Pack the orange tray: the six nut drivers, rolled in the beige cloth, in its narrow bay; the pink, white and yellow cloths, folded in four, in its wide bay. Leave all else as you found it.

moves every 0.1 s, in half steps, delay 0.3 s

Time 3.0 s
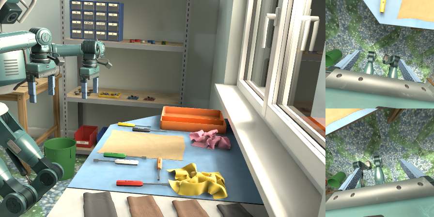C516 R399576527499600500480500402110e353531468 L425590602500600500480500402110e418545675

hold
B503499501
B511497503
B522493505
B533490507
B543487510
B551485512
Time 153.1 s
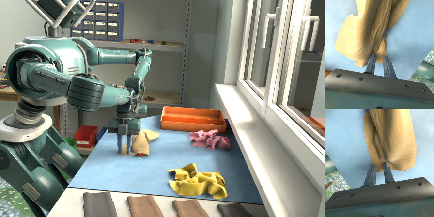C516 R474623523500600501600500491020e456549452 L477624573500600500400500499021e482548645

hold
R497504500500500503496 L500502500501500502496
hold
L498504501
hold
R497504500498500501496 L498502501498500501496
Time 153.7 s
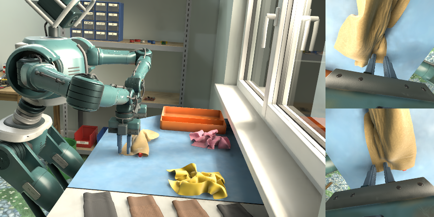C516 R474623523501600501600499491018e456549452 L477623573500600500400500499018e482548645

hold
hold
hold
R497504500501500502496 L497504500501500502496
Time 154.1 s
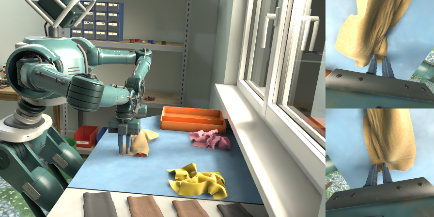C516 R474623523501600501600500491014e456549452 L477623573500600500400500499014e481548645

hold
hold
hold
R497504500498498501497 L498502501500500500497
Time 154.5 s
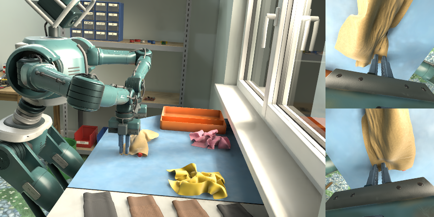C516 R474623523501600501600499491010e456549452 L477624573500600500400500499010e481549645

R497504500498498501506
L498502501500500500504
R497504500
R497504500500500503490 L498502501501500502495
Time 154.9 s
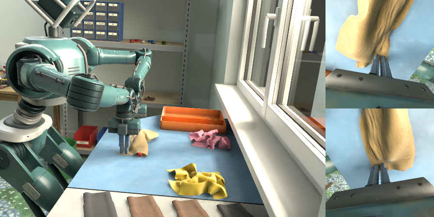C516 R474623523501600501600499491007e456549452 L477624573501600500400501499004e482549645

hold
R497504500
R497504500500500500500 L499502498
hold
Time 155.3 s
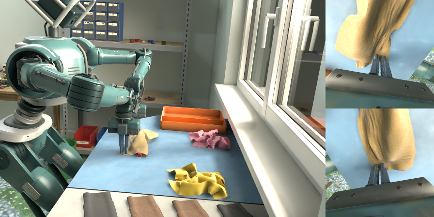C516 R474623523500600500600500491005e456549452 L477624573501600500400501499003e481549645

hold
L500502500
hold
hold
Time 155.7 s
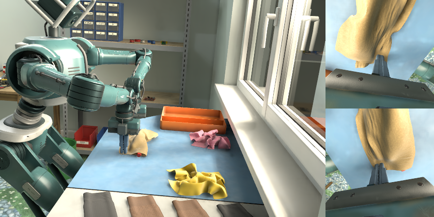C516 R473623523500600500600500491001e456549452 L477624573500600500400500499000e482549645

hold
hold
hold
hold
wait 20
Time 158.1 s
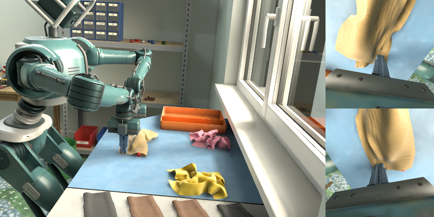C516 R473623523501600500600500491001e456549452 L477624573500600501400500499000e482549645

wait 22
L499496498498504501511
L499492498498508501522
L499492498500508500500
L499494498500504500525
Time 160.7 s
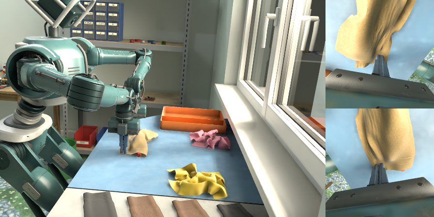C516 R473623523501600500600500491001e456549452 L477624573500600500400500499000e482549645

L497496500500502500500
L497500500
L498504501
L498506501
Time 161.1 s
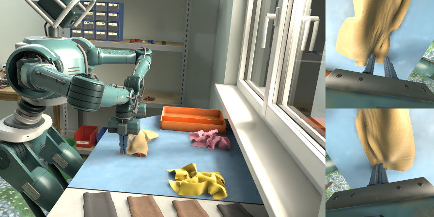C516 R473623523500600500600500491001e456549452 L476622573500600500400500503024e482548645

L500508500
L500508500
L500506500
L500504500
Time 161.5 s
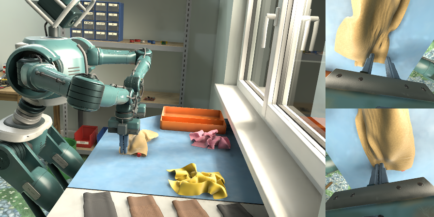C516 R473623523500600500600500491001e456549452 L476623573500600500400500504031e481548645

hold
hold
L500504500500500500496
hold
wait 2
